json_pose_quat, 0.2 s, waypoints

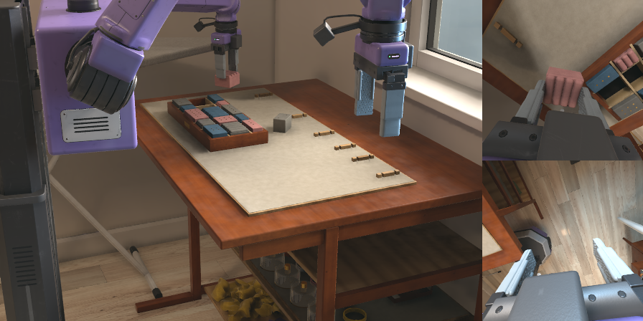R 476 -489 318, 0 0 -100, 0 -100 0, 94. L 457 602 108, 1 1 -100, -71 -71 -1, 55. Base. Camera 45 -1490 679, 20 91 -37, 98 -21 -1
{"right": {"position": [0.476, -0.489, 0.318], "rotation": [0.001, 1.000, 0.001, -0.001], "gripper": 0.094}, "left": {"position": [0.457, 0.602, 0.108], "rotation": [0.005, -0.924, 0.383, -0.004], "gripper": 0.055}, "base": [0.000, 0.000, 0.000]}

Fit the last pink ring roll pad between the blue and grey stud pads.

{"left": {"position": [0.425, 0.578, 0.111], "rotation": [0.000, -0.973, 0.229, -0.003], "gripper": 0.046}}
